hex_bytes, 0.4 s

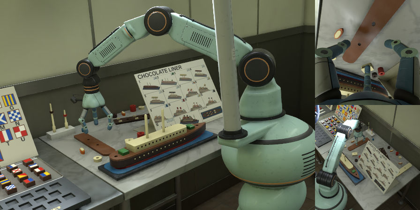R -283 531 1444, 3 100 1, 73 -3 68, 91, tips 0 -53 147, 46 26 147, -46 27 147. Base. Camera 1430, -2 30 95, 100 6 0

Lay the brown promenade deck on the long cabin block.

8697C49517FA80F9235D3800800800800800800800800800800800800
